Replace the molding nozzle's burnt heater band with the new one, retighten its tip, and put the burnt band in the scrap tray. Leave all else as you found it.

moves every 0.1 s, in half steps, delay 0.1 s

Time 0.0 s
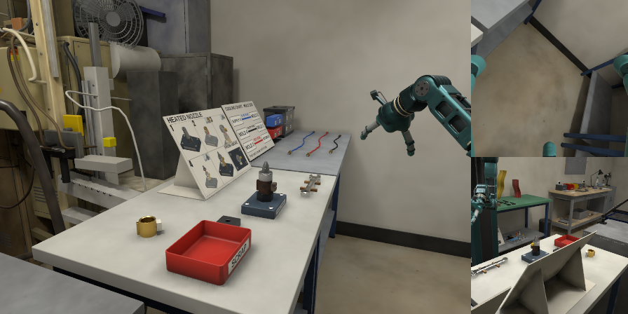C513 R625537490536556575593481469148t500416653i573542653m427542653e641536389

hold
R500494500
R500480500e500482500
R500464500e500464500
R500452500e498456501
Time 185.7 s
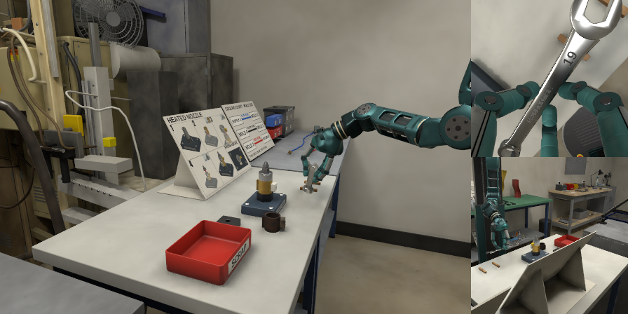C513 R564571488474594522591531473024t500478656i518510655m483510656e624521408

R530534594480512479500
R521534585480510479500
R513532570484510481500
R505528545489506488500
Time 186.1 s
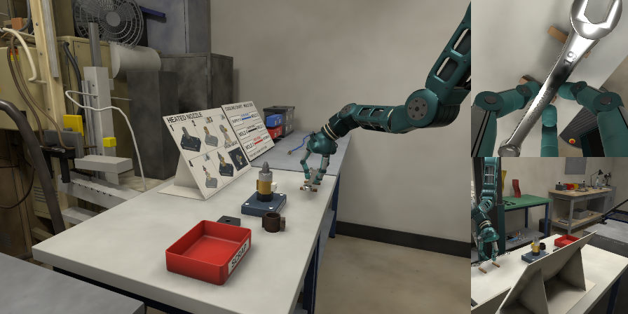C513 R570579507489599509592513463024t500478656i518510655m483510656e616513431

R503526524496504492500
R502522508498502496500
R500518500
R500510500
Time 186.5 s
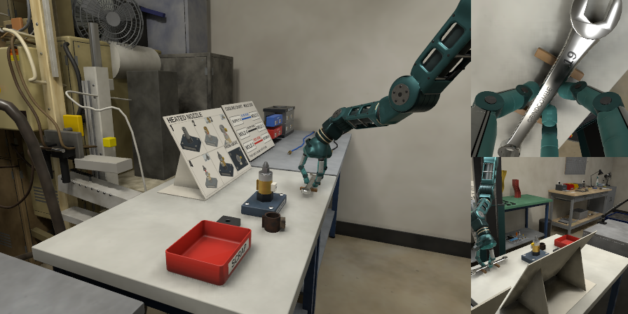C513 R571585512495600505591507460024t500478656i518510655m483510656e612505443

hold
hold
hold
Rt500494499i502501499m496502500
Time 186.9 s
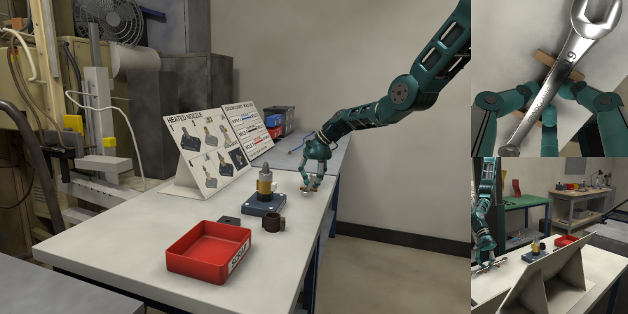C513 R571586512495600505591507460024t500478656i518510655m483510656e611505444

Rt500495498i504502499
Rt500495498m496502499
Rt500495498i501500498m496502499
Rt500493499i498499498m500500498
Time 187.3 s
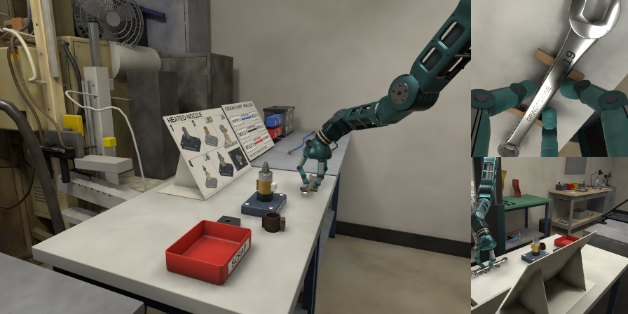C513 R571585512495600505591507460033t500472654i521512654m480512655e611505444

Rt500492500i497498499m503498498
Rt500493500m504498498
hold
hold
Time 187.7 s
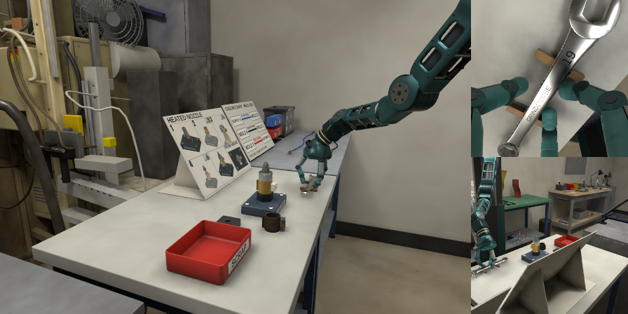C513 R571586512495600505591507460035t500463653i518510652m482510653e611505444

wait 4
R497500501
hold
hold
Ri499499500
hold
R500498500t500506500i510506500m490505500
R500482500t500501500i518510500m486508500
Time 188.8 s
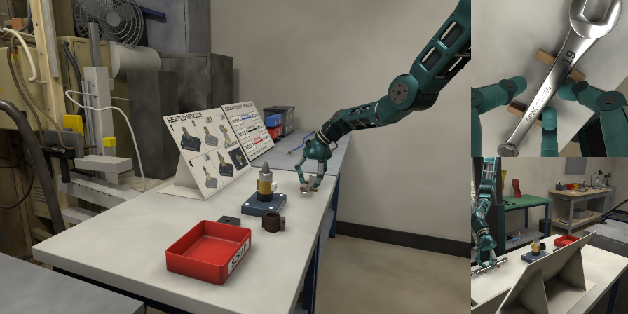C513 R570586512495600505591507460035t500462653i517510652m482510653e611504444

R499466497502500501500t500494500i521512500m482510500
R493462483509498511500t500489500m486508500
R484464467518496522500i507504500
R480466455522496528500
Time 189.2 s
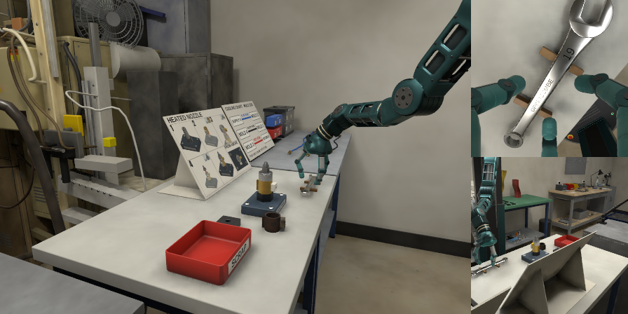C513 R570580511491599508591511461066t500459653i537521653m466520653e613509439

R478470451524496529500
R475476449526494530500
R471478446526494530500
R468480441526494530500
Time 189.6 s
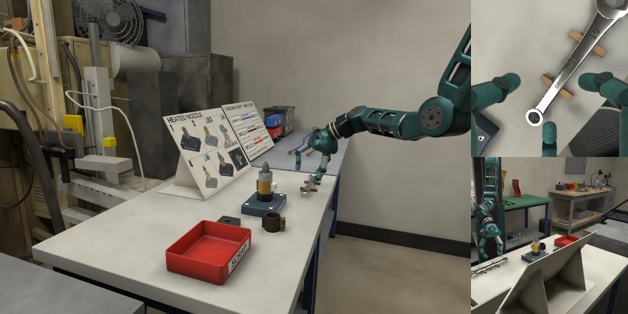C513 R565573501471592524588536468073t500455653i539522653m462522653e620518420

R465482435526494530500
R459482426526494530500
R455482418524494529500
R452484411518494522500
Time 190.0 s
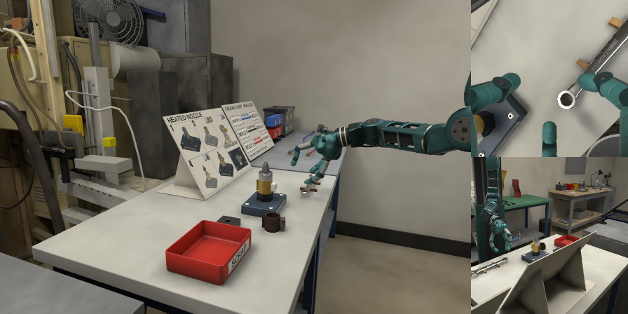C513 R556568488451578538578559481073t500455653i539522653m462522653e626522403

R450486407513494516500
R447490405507492507500
R447494408500490500500
R450496417493490493500
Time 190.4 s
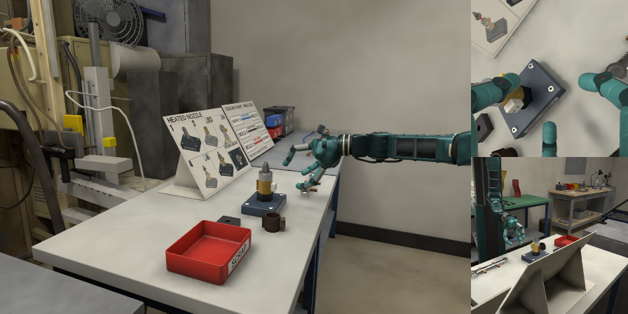C513 R546565468440568543572569491073t500455653i539522653m462522653e633522391

R455498428487492486500
R459498436486492485500
R464498443483492486500
R467502446483492483500
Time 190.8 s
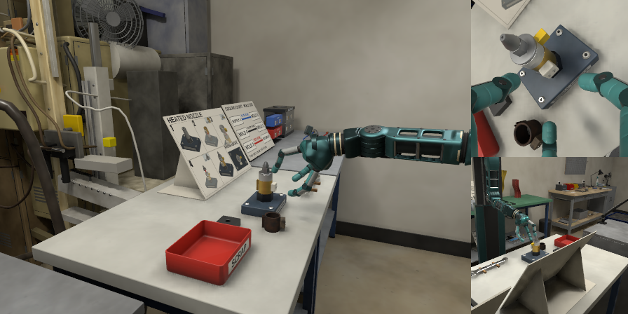C513 R536564451444575535578562491073t500455653i539522653m462522653e635522391

R467506446481494482500
R464510443476492479500
R464514443474492475500
R466520447474492475500
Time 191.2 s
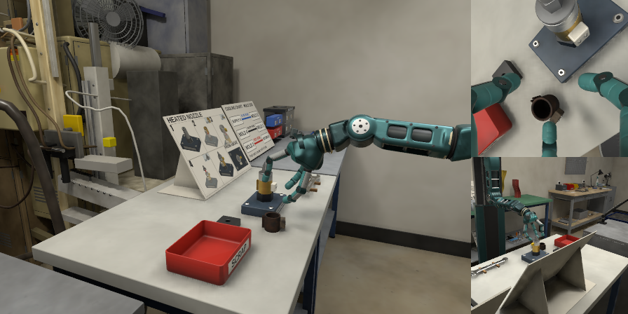C513 R529566439453586520586550488073t500455653i539522653m462522653e630522395

R472522456478494480500
R485512475488496489500
R496502492
hold
